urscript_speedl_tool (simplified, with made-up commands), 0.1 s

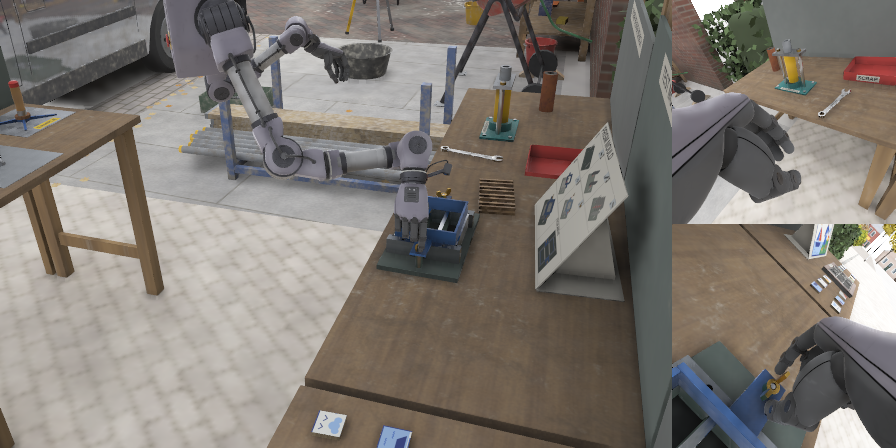R 171 806 1306, -1 100 0, -11 0 -99, 18, tips 15 23 125, 22 69 125, 5 43 74, -11 40 66, -27 38 59. L -6 679 2191, 25 93 -28, -82 5 -56, 20, tips 16 -30 124, 22 -65 125, 5 -64 126, -12 -65 122, -32 -65 109. Base. Camera 890, -1 50 87, 100 3 0

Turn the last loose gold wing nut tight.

right: speedl(in_tool([0.009, -0.018, -0.098, 0.03, -0.05, -0.25]), a=5)
right: rq_move(209)
right: set_thumb([-0.003, 0.021, -0.003])
right: set_index([0.000, 0.000, 0.000])
right: set_middle([0.000, 0.000, 0.000])
right: set_ring([0.000, 0.000, 0.000])
right: set_little([0.000, 0.000, 0.000])
left: speedl(in_tool([0.000, 0.000, 0.000, 0.00, 0.00, 0.00]), a=5)
left: rq_move(202)
left: set_thumb([0.000, 0.000, 0.000])
left: set_index([0.000, 0.000, 0.000])
left: set_middle([0.000, 0.000, 0.000])
left: set_ring([0.000, 0.000, 0.000])
left: set_little([0.000, 0.000, 0.000])
set_base([0.000, 0.000, 0.00])
